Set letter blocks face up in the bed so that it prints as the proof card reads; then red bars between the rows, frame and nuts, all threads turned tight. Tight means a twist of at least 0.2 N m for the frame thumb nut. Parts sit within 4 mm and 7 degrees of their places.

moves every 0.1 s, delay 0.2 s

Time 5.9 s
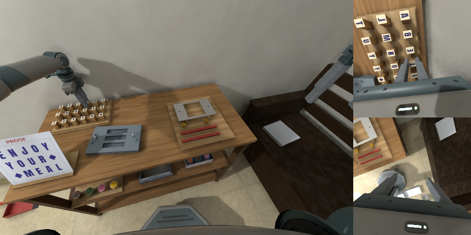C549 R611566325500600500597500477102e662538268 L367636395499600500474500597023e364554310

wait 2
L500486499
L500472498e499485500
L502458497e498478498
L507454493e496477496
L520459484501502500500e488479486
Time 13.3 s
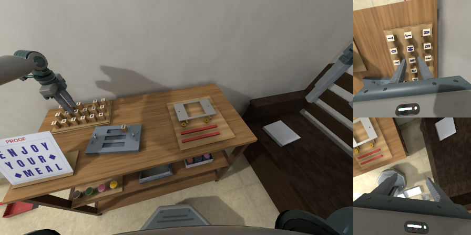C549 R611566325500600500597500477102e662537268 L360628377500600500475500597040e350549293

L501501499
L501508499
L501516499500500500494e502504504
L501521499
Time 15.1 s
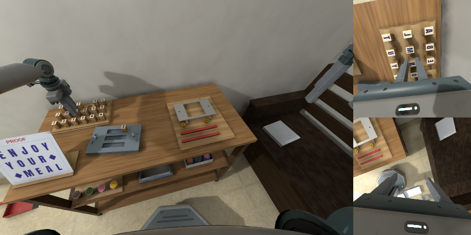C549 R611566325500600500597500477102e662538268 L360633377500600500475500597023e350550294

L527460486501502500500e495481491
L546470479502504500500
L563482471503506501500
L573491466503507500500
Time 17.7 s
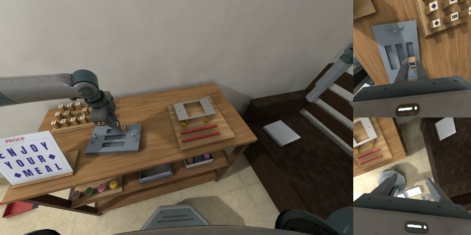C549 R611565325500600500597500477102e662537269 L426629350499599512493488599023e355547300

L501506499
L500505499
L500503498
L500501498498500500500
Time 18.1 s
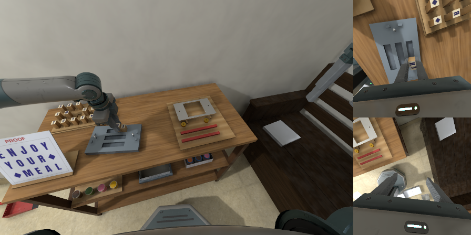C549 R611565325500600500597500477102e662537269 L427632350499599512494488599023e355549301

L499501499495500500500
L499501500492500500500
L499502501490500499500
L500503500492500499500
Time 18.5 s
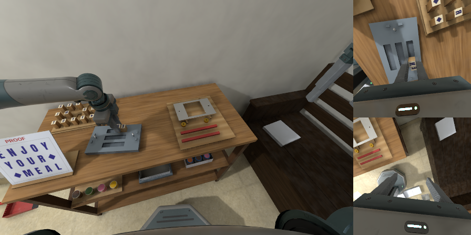C549 R611565325500600500597500477102e662537269 L427632350499600509493491599023e356549302

L501504500
L501505500e504500505
L501505500
hold
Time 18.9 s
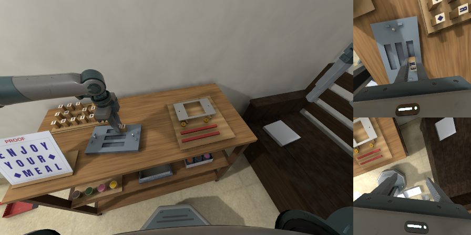C549 R611565325500600500597500477102e662537268 L427634350499600500493500600023e358549304

hold
hold
L500501499500500500510
L500501499500500500506
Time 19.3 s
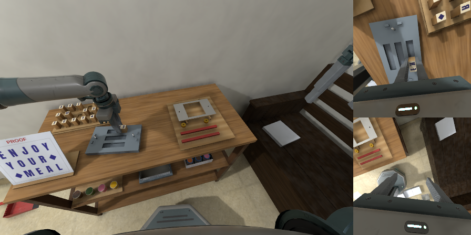C549 R611567325500600501597500477102e662538268 L427636351499600500493500600023e358550305

hold
hold
L499498499
L499490499
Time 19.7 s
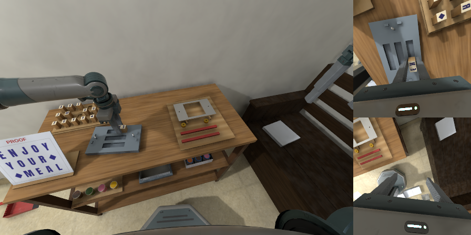C549 R611567325500600500597500477102e662538268 L428636350499600500493500600029e358550305

L499478499
L495469505500499500500
L489467514500498500503
L477473529500496500500
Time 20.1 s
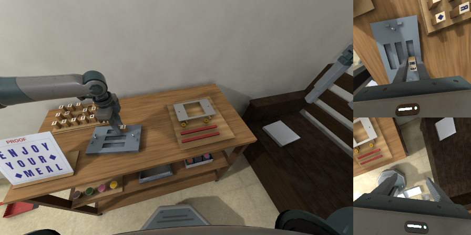C549 R611566325500600500597500477102e662538268 L427632350499600500493500600029e358548304

L465482544500495500500
L455490556500494500500e504496504
L450495562500494500505e510498511
L448497565501493500500e513499514
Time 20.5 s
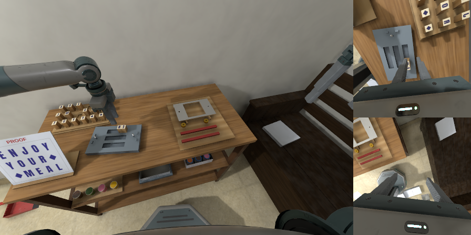C549 R611566325500600501597500477102e662538268 L420624361499600500489500599032e358545304

L448499565501493500500
L448501564501493500500
L450504563501494501503
L458509553502495501500
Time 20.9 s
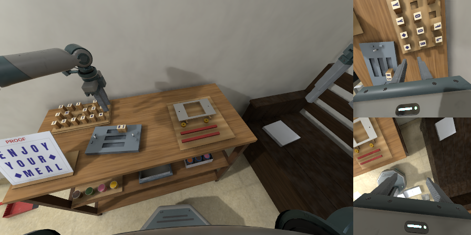C549 R611566325500600500597500477102e662538268 L403623382500600499482501598037e363545309

L468514539502495501500
L480513523
hold
L496504504
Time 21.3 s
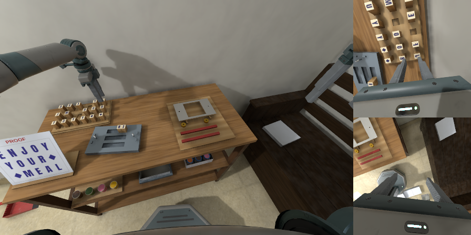C549 R611566325500600500597500477102e662538268 L390626398501600499476501597040e371549316

hold
hold
hold
hold
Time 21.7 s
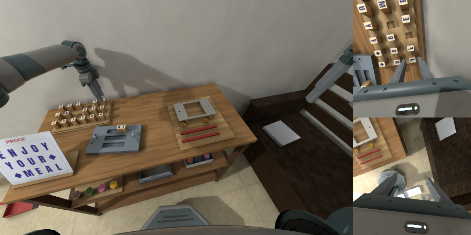C549 R611566325500600501597500477102e662538268 L389628400500600500475500597040e371550317

L499508499
L499516499500500500494
L499522499
L499522499e506509505
L499515499e505507505
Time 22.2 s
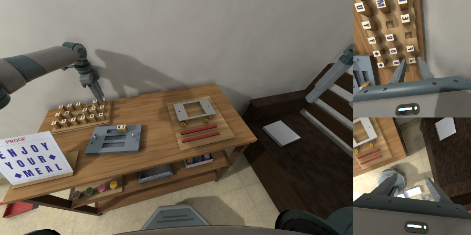C549 R611566325500600500597500477102e662538268 L389631401500600500475500597034e372552317

L500508499e504503503
hold
L500500499500500500481
hold
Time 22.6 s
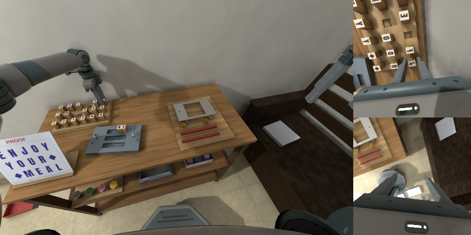C549 R611566325500600500597500477102e662538268 L389636400500600500475500597034e372553318

hold
hold
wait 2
L500486498
L500472498
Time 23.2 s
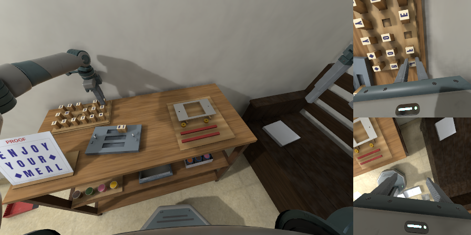C549 R611566325500600500597500477102e662538268 L389636401500600500475500597023e373553318

L501459497
L503454492
L511459480501502500500
L520467465502504500500e475481477
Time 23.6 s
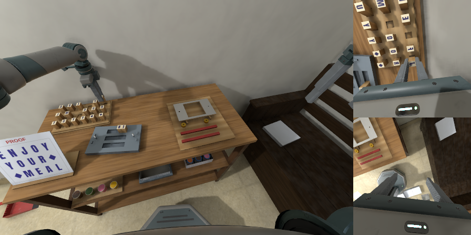C549 R611566325500600500597500477102e662538268 L389626400500600500475500597023e371549316

L528480449503506500500e468484469
L534489437503507500500
L538496431503507500500
L540499428503507500500
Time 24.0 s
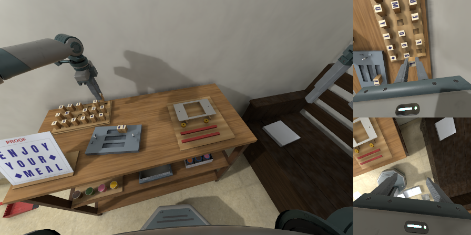C549 R611566325500600500597500477102e662538268 L397618387499600504480495598023e361543307

L541501428503507500500e478497472
L540502429503507500500
L536507437503507500500
L531511448503506499500
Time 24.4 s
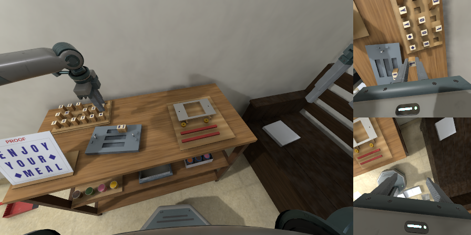C549 R611566325500600500597500477102e662537268 L410617364498600509488490599023e353541297

L523518463
L516523477
L510525488
L506524495
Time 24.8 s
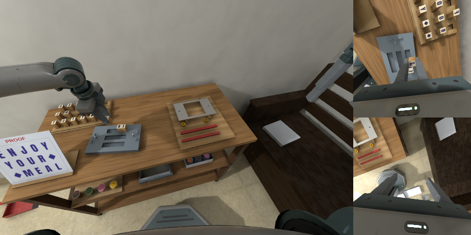C549 R611565325500600500597500477102e662537269 L419622351499599512493487599023e350543294

L503517498
hold
hold
hold
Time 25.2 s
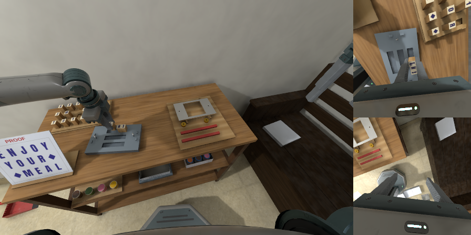C549 R611565325500600500597500477102e662537269 L420628350499599512493488599023e351547295

hold
L500500499
L502502499
L504504499
L505505500500500501500
L504505500
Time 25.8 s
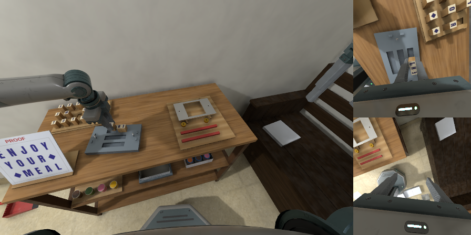C549 R611565325500600500597500477102e662537269 L421629350499599512493488599023e351547296

L502506499
L501506499
L501505498
L500503497
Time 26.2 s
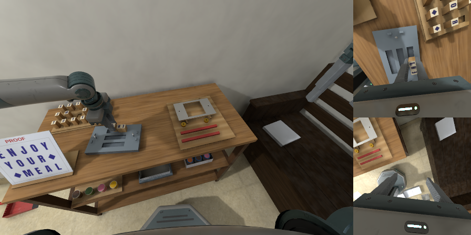C549 R611565325500600500597500477102e662537269 L422631350498599512493488599023e352548297

L500501498498500500500
L499500499495500499500
L499501500492500499500
L500502501490500499500e508497511
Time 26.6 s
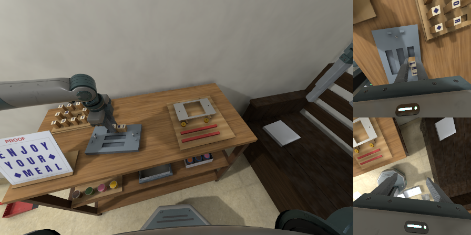C549 R611565325500600500597500477102e662537269 L422632349498599511493489599023e353549298

L500503501492500500500
L501504500495500500500
L501505500
L501505499
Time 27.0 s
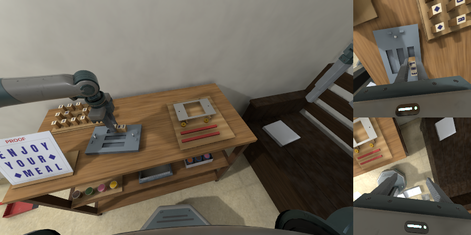C549 R611566325500600500597500477102e662537268 L422634350499600501493499600023e355549301

hold
hold
hold
hold
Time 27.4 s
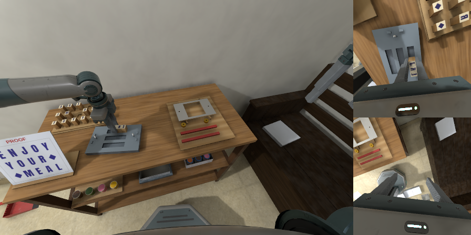C549 R611566325500600500597500477102e662538268 L423635350499600500493500600023e356549301

hold
L499500499500500500510
L499500499500500500506
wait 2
L500496499
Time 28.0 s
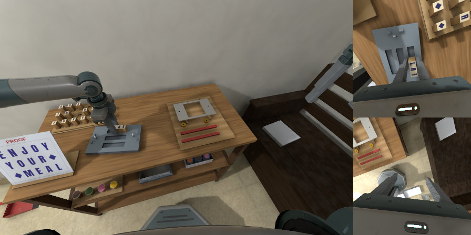C549 R611566325500600500597500477102e662538268 L422636350499600500493500600029e356549301

L500484500
L497472502
L488467509500498500500
L476469518500497500504
L459479532500495500500
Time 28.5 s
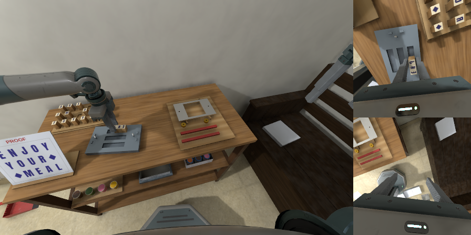C549 R611566325500600500597500477102e662538268 L421629351499600500493500600029e355546300

L446487543500493499503e495494493
L437494550500492499500
L434497552501492500503
L434501552501492500500
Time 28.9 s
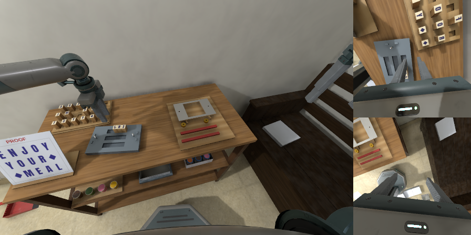C549 R611566325500600500597500477102e662538268 L406623364500600499486501599035e353544298

L438505548501493501500
L450511538501493501500
L465514526501495501500
L481511514
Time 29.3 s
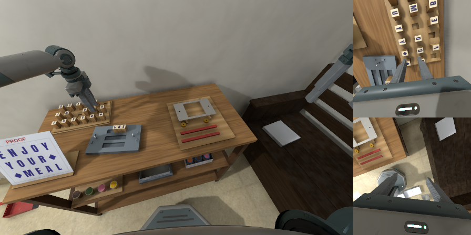C549 R611566325500600501597500477102e662538268 L387625379501600499478501597038e355546301

L491506506
L497502501501499501500
hold
L500500499
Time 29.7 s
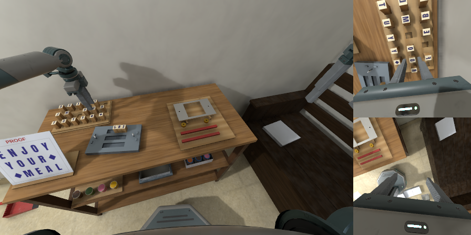C549 R611566325500600500597500477102e662538268 L382628383500600500475500597038e357548302

hold
L500506500e503499503
L500514499500500500496
L500520499
L500523499
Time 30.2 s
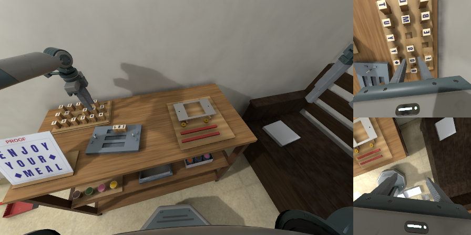C549 R611566325500600500597500477102e662538268 L382629383500600500475500597038e357548303

L500518499
hold
hold
L500501499501500500481
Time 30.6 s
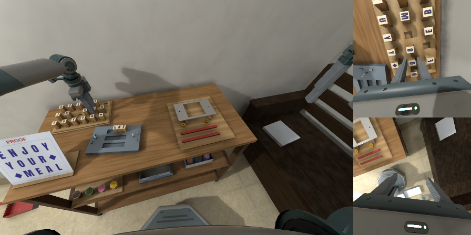C549 R611566325500600500597500477102e662538268 L382636383500600500475500597034e357551303

hold
hold
hold
hold
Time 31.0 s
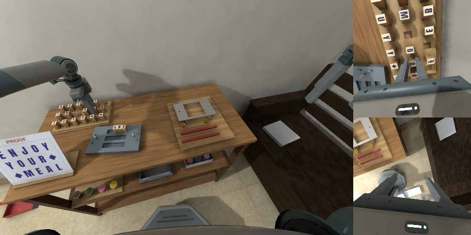C549 R611566325500600500597500477102e662538268 L382637383500600500475500597023e357551303

hold
L499486499500500500490
L500472499
L501458497
L506454493500501500500
L516459482501503500500e492479488
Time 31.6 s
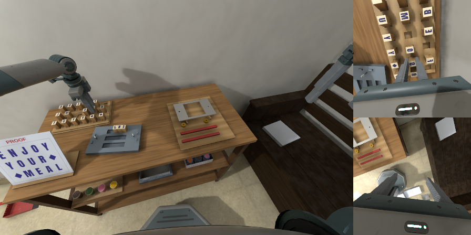C549 R611566325500600500597500477102e662538268 L382632383500600500474500597023e357549302

L527468469503505500500
L539480456504507501500
L548489447504508501500
L553497442504509500500
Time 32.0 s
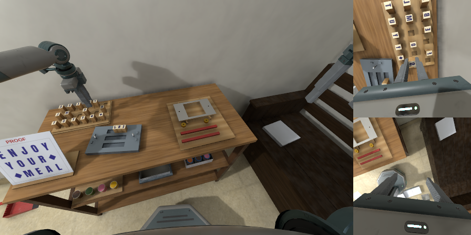C549 R611566325500600500597500477102e662538268 L387619377499600503478497597023e352542296

L554501441505509500500
L550506447504509500500
L542511455504508500500e497504496
L531517468e500505501
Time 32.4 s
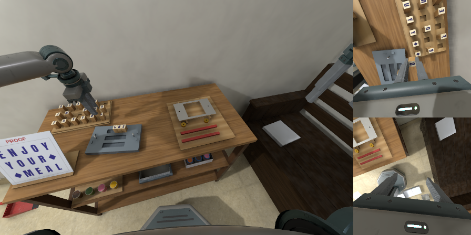C549 R611566325500600500597500477102e662537268 L404618360498600509488490599023e348543290

L520522480e502507504
L512525490
L507524496
L504517498
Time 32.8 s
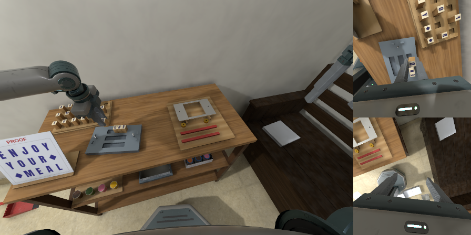C549 R611566325500600500597500477102e662538269 L414624350498599512493488599023e348545291

hold
hold
L500500499
hold
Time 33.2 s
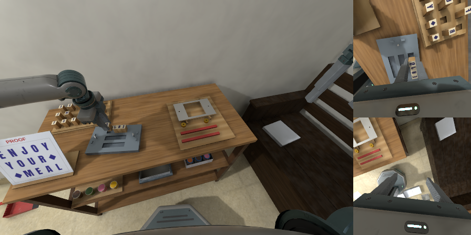C549 R611566325500600500597500477102e662538268 L415629349499599512493488599023e349547292

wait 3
L501501499
L502503499
L504505499
L504505499
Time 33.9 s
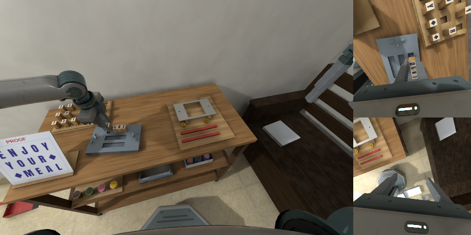C549 R611566325500600500597500477102e662538268 L416629349499599512493488599023e349547292

L503506499
L502506499
L501506498
hold
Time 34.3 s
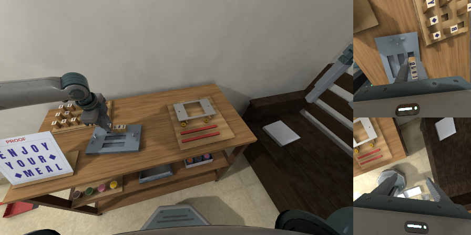C549 R611566325500600500597500477102e662538268 L417631349499599512493488599023e350548293

L499502498499500500500
L499500499495500500500
L499501500492500500500
L500501501490500500500
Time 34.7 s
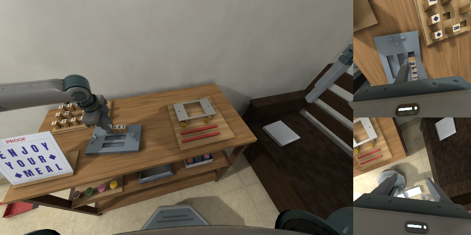C549 R611566325500600500597500477102e662538268 L417633349499599511493489599023e350549294

L500502501492500500500
L501503500
L501504500
L501505500
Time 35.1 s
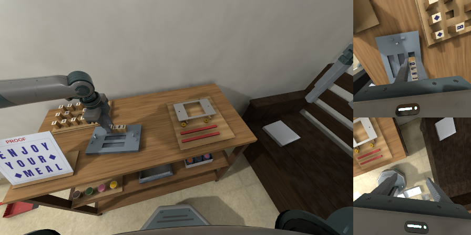C549 R611566325500600500597500477102e662538268 L417634350499600501493499600023e352549297

L501504500
hold
L500501499
hold
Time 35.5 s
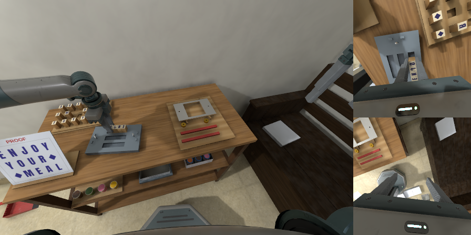C549 R611566325500600500597500477102e662538268 L418635350499600500493499600023e353549298

hold
L499500499500500499510
L499500499500500499506
hold
L500499499500500500500
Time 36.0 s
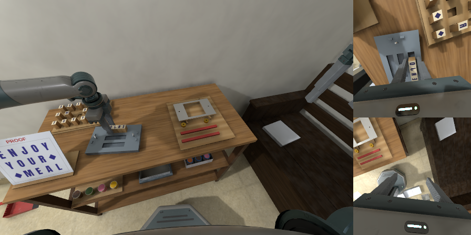C549 R611566325500600500597500477102e662538268 L417635350499600500493500600029e353550298

L500493499
L500481499
L495472501500499500500e497485496
L487468504500498500500
